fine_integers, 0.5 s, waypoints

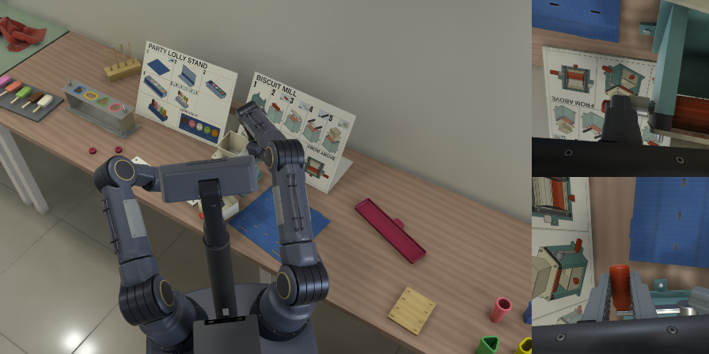R 628 -189 118, -6 -30 -95, -76 63 -15, 20. L 578 -122 111, 52 -70 -49, 76 64 -10, 0. Base. Camera -629 -36 1468, 66 -7 -75, -12 -99 -1
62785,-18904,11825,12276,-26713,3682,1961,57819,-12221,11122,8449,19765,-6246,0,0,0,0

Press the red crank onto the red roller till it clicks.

62891,-18898,11929,12322,-26623,3714,149,59322,-10568,11227,8179,19766,-5908,0,12,12,4
